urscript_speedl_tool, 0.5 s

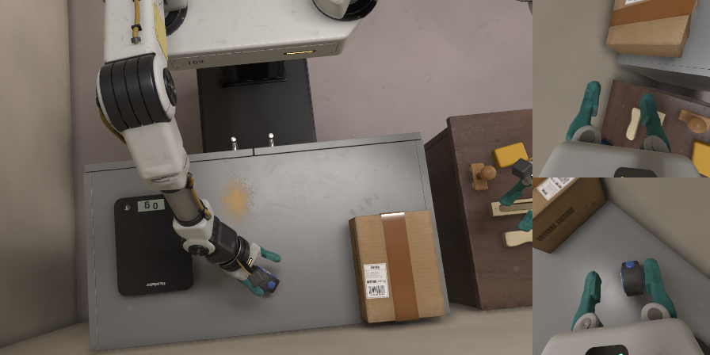R -6 1022 -21, 59 71 -38, -47 -8 -88, 60. L 465 918 94, -36 67 -65, -7 67 74, 55. Camera 1129, 0 99 17, 100 0 0

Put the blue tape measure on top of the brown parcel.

speedl(in_tool([-0.025, 0.018, -0.010, 0.03, 0.01, 0.12]), a=5) # right
rq_move(42) # right
speedl(in_tool([0.000, 0.000, 0.000, 0.00, 0.00, 0.00]), a=5) # left
rq_move(60) # left
